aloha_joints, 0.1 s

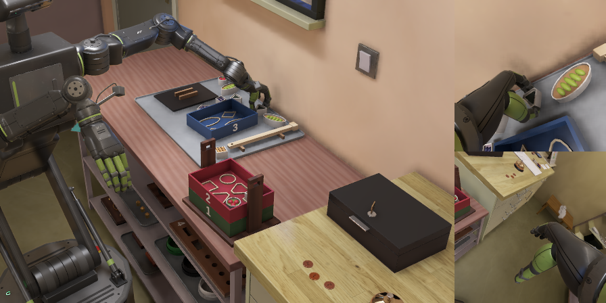R joints 92 18 -70 89 -123 96 -117, 559 -29 274, 0 0 -100, 100 0 0, 96, tips 15 -12 123, 21 106 124, 4 106 125, -13 107 122, -28 104 102. L joints 83 104 -111 77 50 -51 89, 214 801 28, -1 9 -100, 1 -100 -9, 37, tips 15 -21 124, 23 -73 125, 6 -73 125, -10 -40 63, -21 -40 56. Torso joints 369. Base. Camera 1657 -608 1108, -64 55 -54, 65 76 0
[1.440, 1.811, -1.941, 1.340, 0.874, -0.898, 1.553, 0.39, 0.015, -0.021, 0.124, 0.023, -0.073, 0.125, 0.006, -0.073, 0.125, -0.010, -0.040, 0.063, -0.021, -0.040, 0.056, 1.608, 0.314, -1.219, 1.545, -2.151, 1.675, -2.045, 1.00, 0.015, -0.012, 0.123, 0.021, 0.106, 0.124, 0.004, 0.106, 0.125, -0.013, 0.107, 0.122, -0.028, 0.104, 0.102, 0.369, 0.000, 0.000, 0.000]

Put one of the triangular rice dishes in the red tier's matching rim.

[1.440, 1.811, -1.940, 1.341, 0.874, -0.898, 1.553, 0.23, 0.016, -0.034, 0.121, 0.023, -0.066, 0.124, 0.006, -0.066, 0.123, -0.010, -0.040, 0.059, -0.021, -0.040, 0.055, 1.608, 0.314, -1.219, 1.545, -2.151, 1.675, -2.045, 1.00, 0.015, -0.012, 0.123, 0.021, 0.106, 0.124, 0.004, 0.106, 0.125, -0.013, 0.107, 0.122, -0.028, 0.104, 0.102, 0.369, 0.000, 0.000, 0.000]
